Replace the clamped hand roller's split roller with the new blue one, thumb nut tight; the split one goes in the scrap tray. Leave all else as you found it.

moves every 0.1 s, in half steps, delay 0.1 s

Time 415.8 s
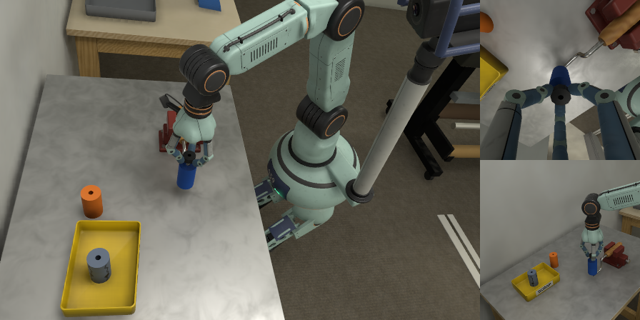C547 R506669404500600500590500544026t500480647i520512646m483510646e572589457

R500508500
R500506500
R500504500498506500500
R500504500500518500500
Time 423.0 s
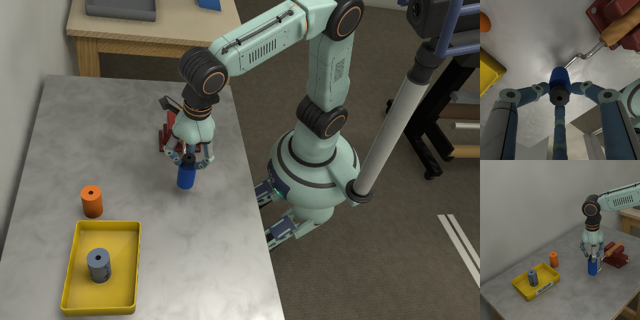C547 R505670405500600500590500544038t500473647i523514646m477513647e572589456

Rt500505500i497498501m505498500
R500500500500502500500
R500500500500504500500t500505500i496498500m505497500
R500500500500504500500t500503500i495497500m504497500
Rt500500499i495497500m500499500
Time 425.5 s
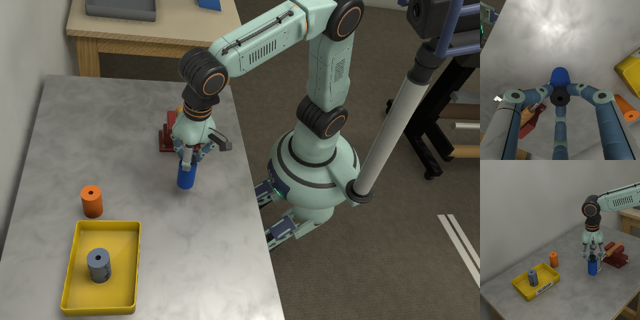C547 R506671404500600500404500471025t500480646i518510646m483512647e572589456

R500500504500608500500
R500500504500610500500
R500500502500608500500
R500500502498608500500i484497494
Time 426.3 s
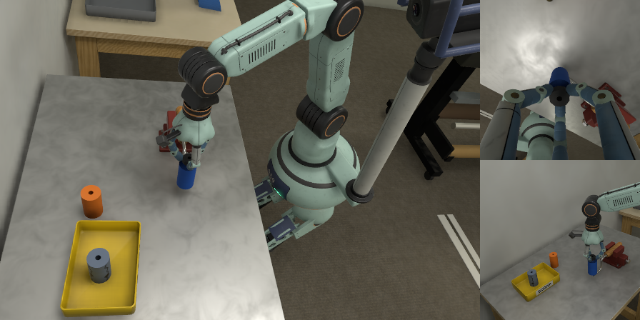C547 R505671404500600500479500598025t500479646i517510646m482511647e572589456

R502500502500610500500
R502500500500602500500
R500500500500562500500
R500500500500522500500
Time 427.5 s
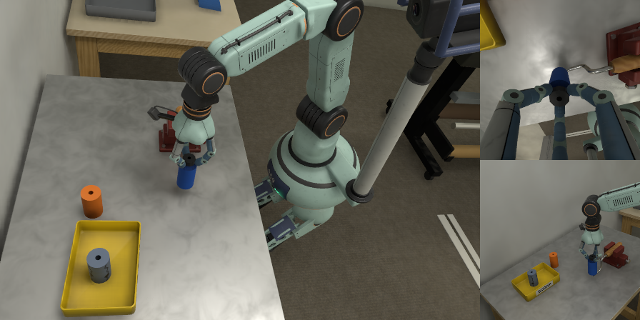C547 R505671405500600500558500582029t500477647i518511647m480511647e572589456

R500500500500394500500t500495500i504502500
R498500500500390502500t500499500m499501499
R498500500500392502500m500500499
R500500500500392500500
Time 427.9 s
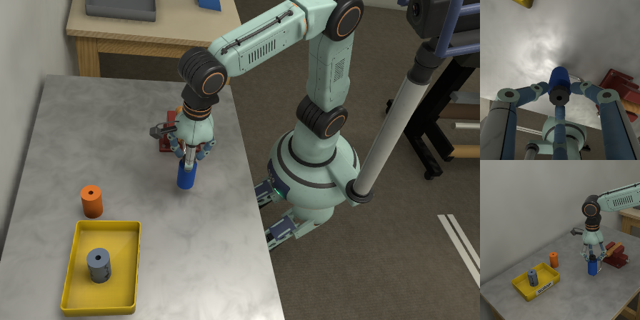C547 R505671405500600500487500599039t500472647i523514647m476514647e572589457

R500500500500394500500
R500500500500392500500
R500500500500390500500
R500500500500390500500
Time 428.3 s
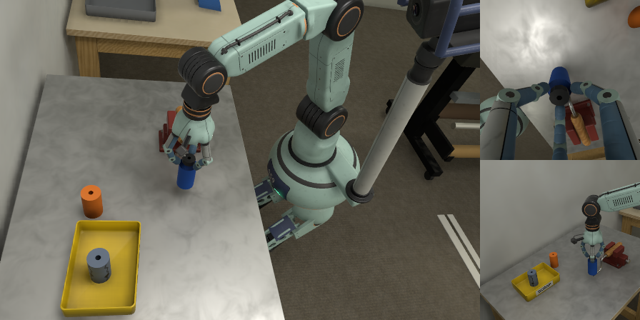C547 R505671405500600500419500558038t500473646i523514647m477514646e572589456

R500500500500392502500
R500500500500392502500
R500500500500392500500
R500500500502392500500
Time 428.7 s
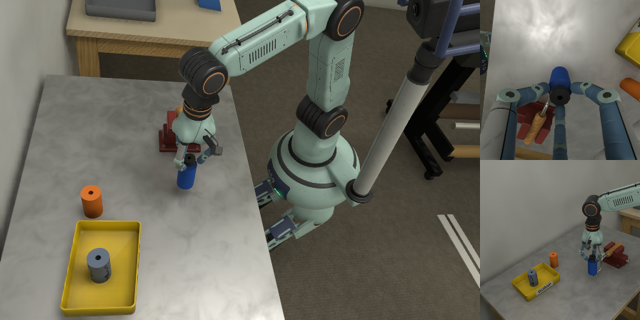C547 R505671405500600500402500479038t500473646i523514647m477514646e572589457

R500500500500392500500
R500500500500392500500
R500500500500392500500
R500500500500390500500
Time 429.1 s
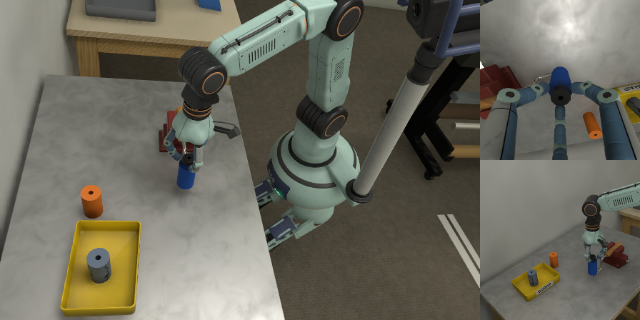C547 R505671405500600500449500414038t500473646i523514647m476514646e572589457

R500500500500392502500
R500500500500392502500
R500500500500390500500
R500500500502390500500
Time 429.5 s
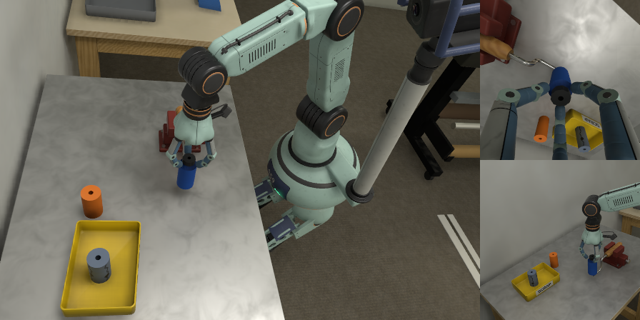C547 R505671405500600500529500404038t500473646i523514647m476514646e572589457

R500500500500394502500
R500500500500392502500
R500500500500392500500
R500500500500392500500
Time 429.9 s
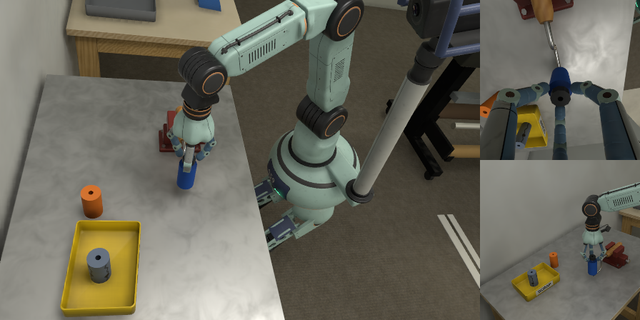C547 R505671405500600500590500457038t500473646i523514647m476514646e572589457

R500500500500394502500
R500500500500400502500
R500500500500436500500
hold
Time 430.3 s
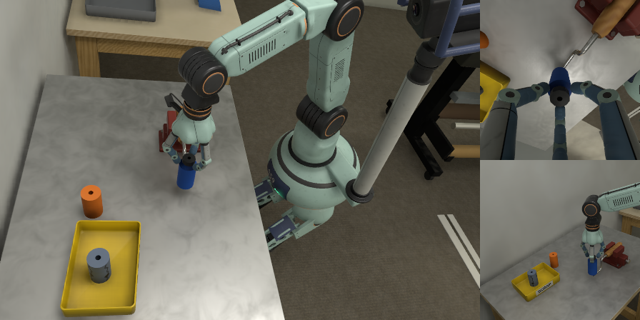C547 R505671405500600500594500535038t500473646i523514647m476514646e572589457

R500500500500498500500
hold
Rt500505500i495497500m504498500
R500500500500502500500
R500500500500504500500t500505500i495497500m504498500
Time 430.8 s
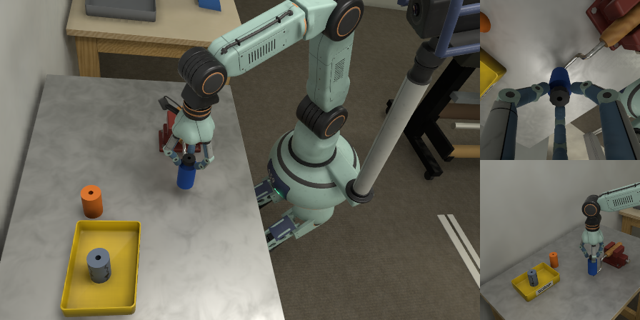C547 R505671405500600500590500544037t500474647i523513647m477513646e572589456

Rt500505500i495497500m504497500
R500500500500502500500t500501500i495497500m500499500
R500500500500504500500i498499499m501499499
R500502500500514500500t500505498i494496496m507496497
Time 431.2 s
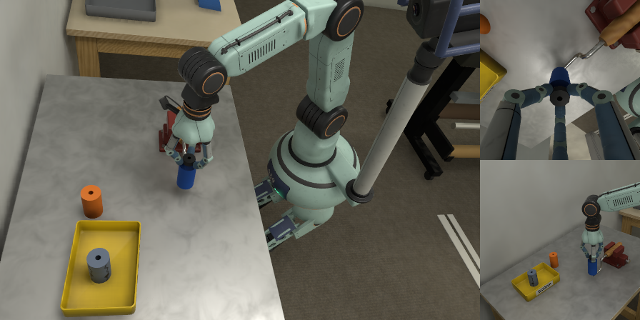C547 R505671405500600500591500542028t500478647i518511648m480512647e572589456

R500502500500550500500t500509496i490494494m511493495
R500500500500588500500
R500500500500606500500i489495495
R500500500500610500500t500509496i488494494m511493495
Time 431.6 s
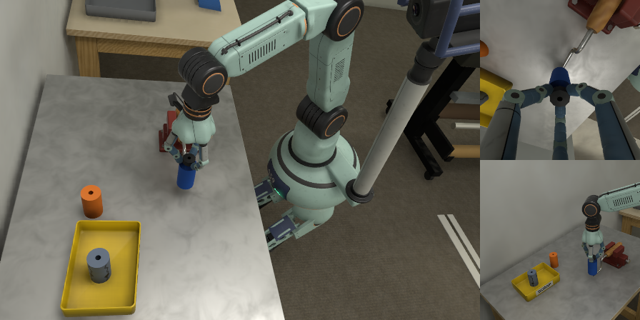C547 R505671405500600500600500507026t500479646i517510646m481512646e572589457

R498500500500608498500t500510496i486493493m512492494
R498500500500608498500i486492493m513491494
R498500500500610500500t500510496
R500500500500608500500
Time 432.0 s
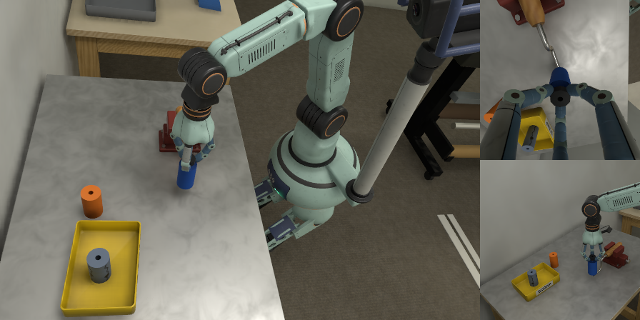C547 R505671405500600500572500430026t500480646i517510646m481512646e572589456

R498500502500608500500i485493493
R498500502500608500500
R498500500500608500500
R498500502500610500500
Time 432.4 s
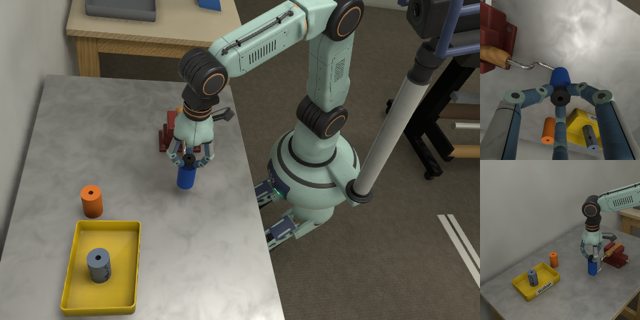C547 R505671405500600500497500400026t500480646i518510647m482512646e572589456

R498500502498608500500
R498500502498608500500
R498500502500608498500
R498500502500608498500
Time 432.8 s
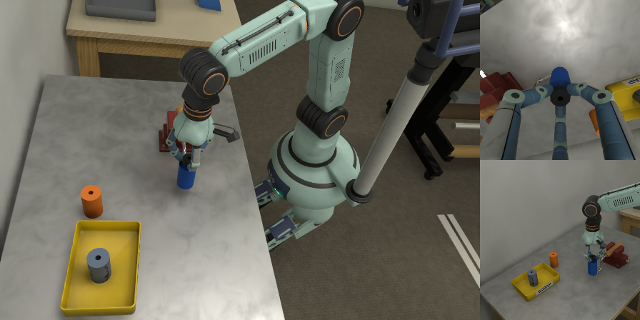C547 R505671405500600500424500435025t500479646i518509647m482511646e572589457

R498500502500610500500
R498500502500608500500
R498500502500608500500i484494492m510491494
R498500502500608500500
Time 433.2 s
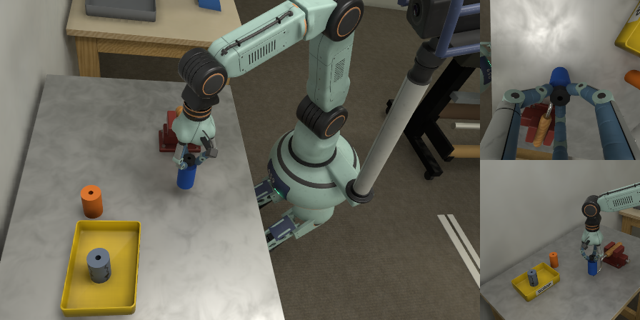C547 R505671404500600500401500512025t500479646i518509647m482511646e572589456

R500500502500610500500
R500500502500608500500
R500500502500608500500
R500500502500608500500
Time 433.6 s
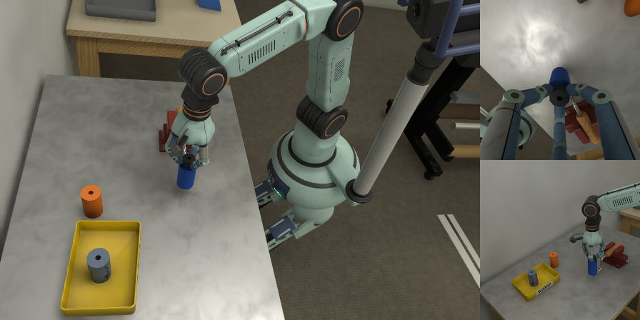C547 R505671404500600500442500582025t500479646i517509646m481510646e572589456

R500500502500610500500t500511495i485494493m512493494
R500500502500608500500
R500500502500608500500
R500500502500602500500
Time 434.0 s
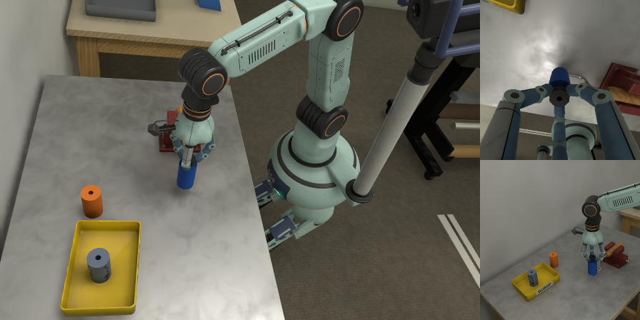C547 R505671405500600500521500598026t500479646i517510646m481510646e572589456

R500500500500564500500
hold
hold
hold
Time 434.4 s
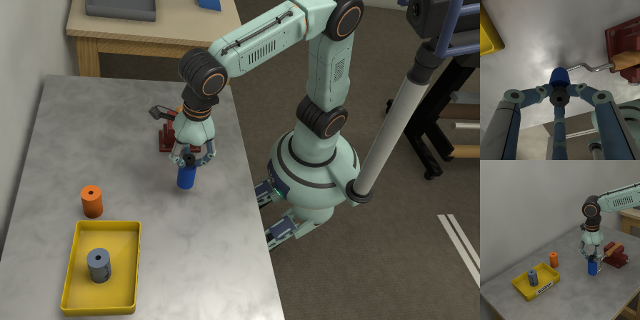C547 R505671405500600500564500576026t500479646i516510646m481510646e572589456

R500500500500498500500t500506498i493496497m507496497
R500500500500496500500t500499500i500499500m501500500
R500500502500492500500t500498500i502501500m498501500
R500500500500482500500t500496500i503502500m497502500
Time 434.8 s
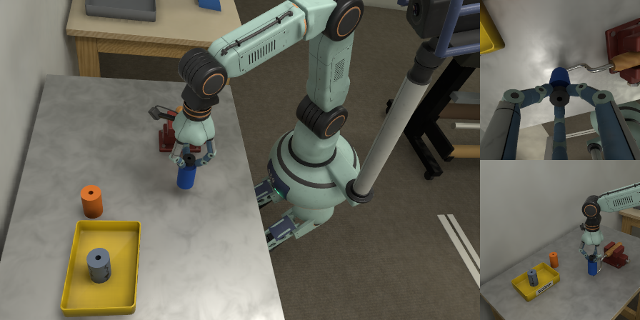C547 R505671405500600500562500578028t500478646i517510647m480511646e572589456

R500500500500446500500t500497500i503502500m497502500
R500500500500410500500
R500500500500394500500i503502500m499501500
R500500500500392500500t500499500i503501500
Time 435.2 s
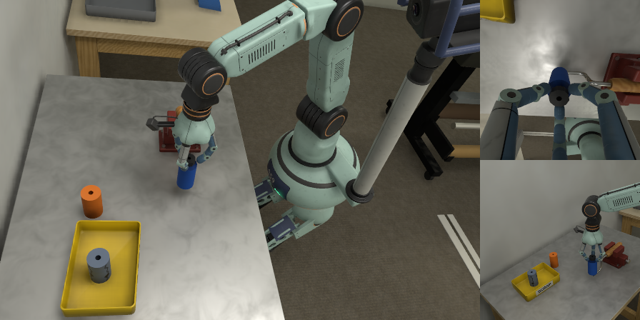C547 R505671405500600500518500598035t500474647i520512647m477513647e572589456

R500500500500392500500
R500500500500392502500t500499500
R500500500500392502500
R500500500500392500500
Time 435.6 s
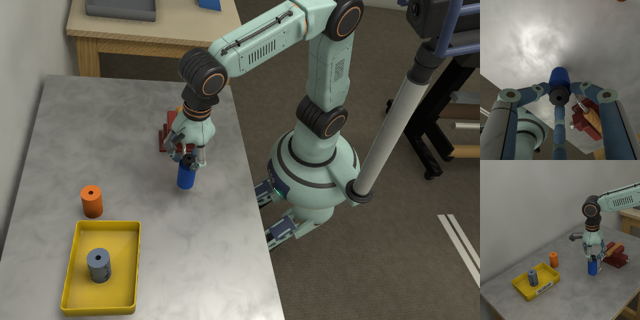C547 R505671405500600500440500580037t500473647i523513647m477513646e572589456

R500500500500392500500
R500500500500392500500
R500500500500392500500
R500500500500392500500
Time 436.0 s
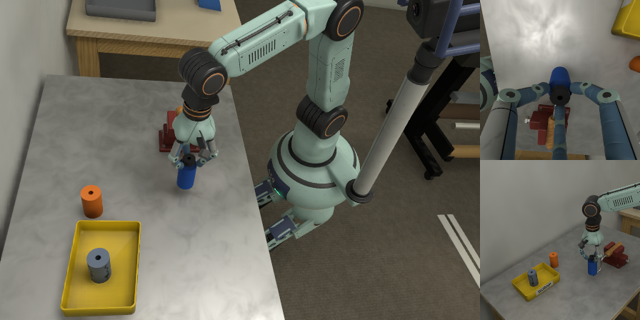C547 R505671405500600500400500510037t500473647i523513647m477513646e572589457

R500500500500392500500
R500500500500392502500
R500500500500392502500
R500500500502392500500
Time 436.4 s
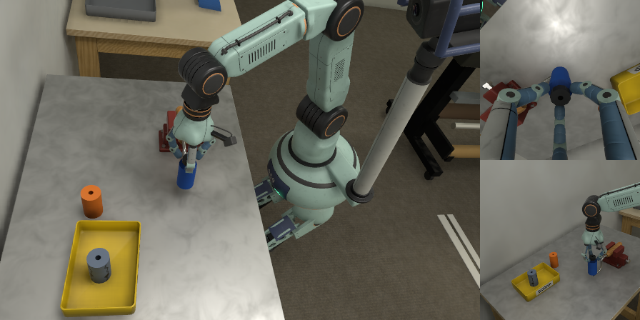C547 R505671405500600500425500434037t500473647i523513647m477513646e572589457

R500500500502390500500
R500500500500392500500
R500500500500394500500
R500500500500392500500
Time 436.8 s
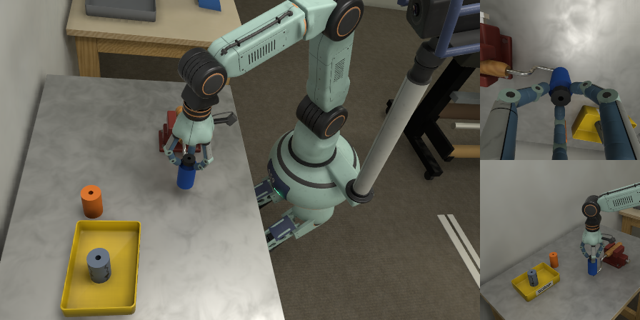C547 R505671405500600500499500400037t500473647i523513647m477513646e572589456

R500500500500392500500
R500500500500392502500
R500500500500394502500
R500500500500392500500
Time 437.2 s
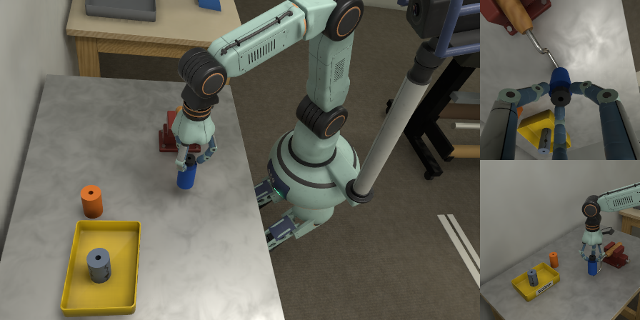C547 R505671405500600500573500432037t500473647i523513647m477513646e572589456

R500500500500392500500
R500500500500392502500
R500500500500392502500
R500500500500398500500
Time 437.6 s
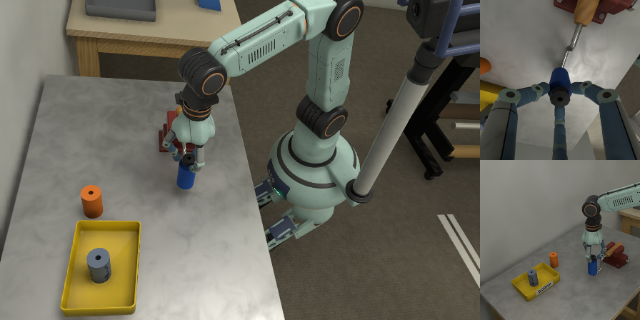C547 R505671405500600500600500507037t500473647i523513647m477513646e572589456

R500500500500436500500
hold
hold
R500500500500500500500
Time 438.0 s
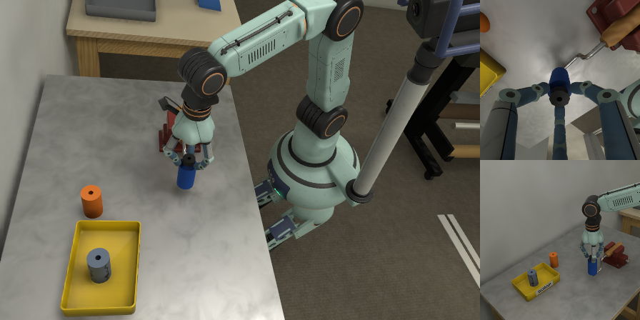C547 R505671405500600500590500544037t500473647i523513647m477513646e572589456

hold
Rt500505500i495498500m504498500
R500500500500502500500
R500500500500504500500t500505500i495497500m504498500
R500500500500504500500t500505500i496497500m504498500
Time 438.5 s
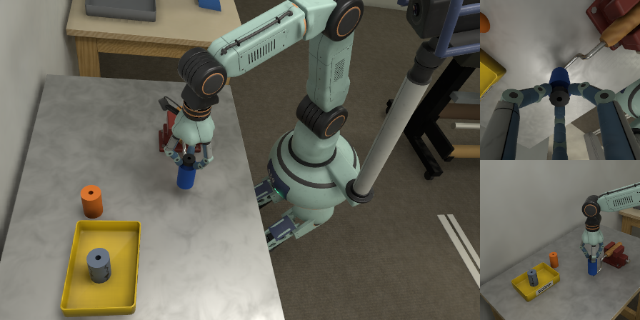C547 R505671405500600500590500543030t500477647i519512647m479512647e572589456

Rt500503500i498498500m501500500
R500500500500504500500t500504498i495497497m505497497
R500500500500514500500t500507496i489494494m510494495
R500500500500550500500t500511495i485492492m514491493
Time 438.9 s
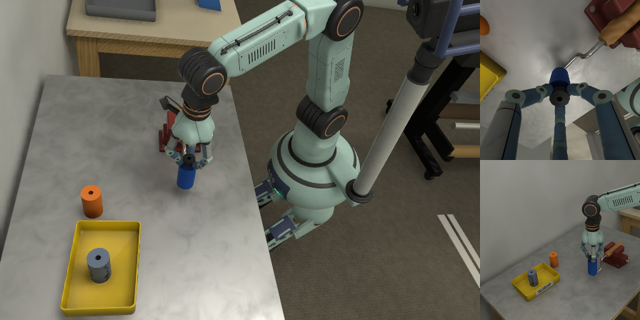C547 R505671405500600500592500539027t500479647i518510647m481511646e572589456

R500500500500588500500i486493493m513492494
R500500500500606500500t500510496
R500498500500608500500t500509496
R500498500500608498500m512491494
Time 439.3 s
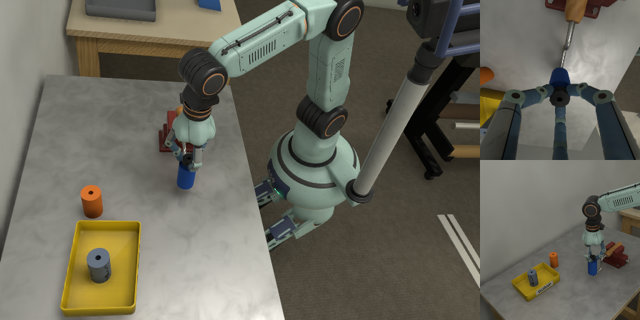C547 R505671405500600500597500475025t500480646i518510646m482512646e572589457

R498500500500610498500
R498500500500610500500
R498498500500608500500
R498498500500608500500
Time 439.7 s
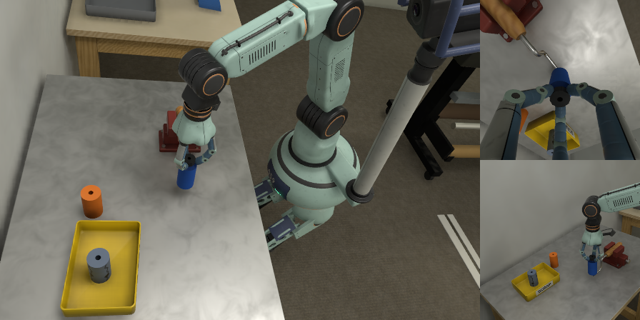C547 R506671405500600500547500412025t500480646i518510646m482511646e572589456

R498500500500608500500
R498500502500610500500
R498498502500610500500i485494493
R496498502500610500500
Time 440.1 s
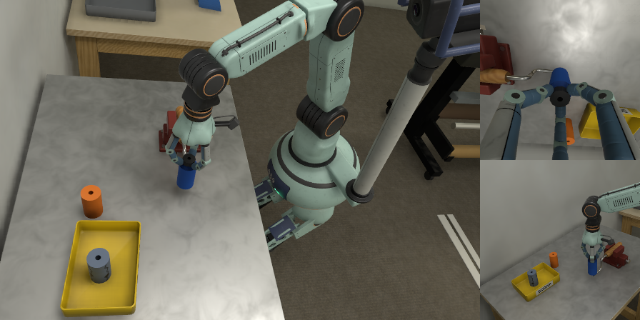C547 R506671404500600500467500406025t500480646i518510646m482511646e572589456

R498500502498608500500
R498500502498608500500
R498498504500608498500
R498498504500608498500m510490494
